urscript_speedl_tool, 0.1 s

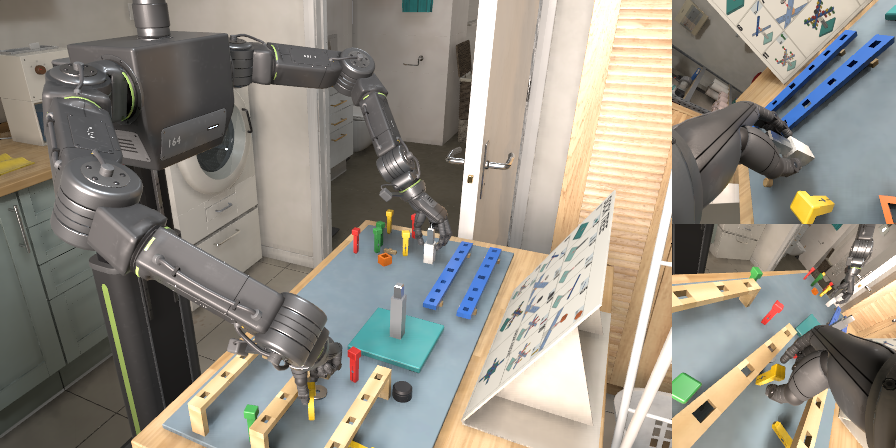R -48 561 621, 0 100 0, 24 0 97, 21, tips 13 16 104, 13 63 105, 5 36 62, -8 34 56, -18 33 50. L 212 576 1116, 0 100 0, -89 0 45, 29, tips 13 -19 105, 20 -60 105, 5 -60 105, -9 -34 55, -18 -33 50. Base. Camera 1476, -1 43 91, 100 2 0

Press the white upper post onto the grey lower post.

speedl(in_tool([0.000, 0.000, 0.000, 0.00, 0.00, 0.00]), a=5) # right
rq_move(189) # right
set_thumb([0.000, 0.000, 0.000]) # right
set_index([0.000, 0.000, 0.000]) # right
set_middle([0.000, 0.000, 0.000]) # right
set_ring([0.000, 0.000, 0.000]) # right
set_little([0.000, 0.000, 0.000]) # right
speedl(in_tool([0.000, 0.000, 0.000, 0.00, 0.00, 0.00]), a=5) # left
rq_move(189) # left
set_thumb([0.000, -0.029, 0.001]) # left
set_index([0.000, 0.026, 0.000]) # left
set_middle([0.000, 0.026, 0.000]) # left
set_ring([0.000, 0.000, 0.000]) # left
set_little([0.000, 0.000, 0.000]) # left
set_base([0.000, 0.000, 0.00])
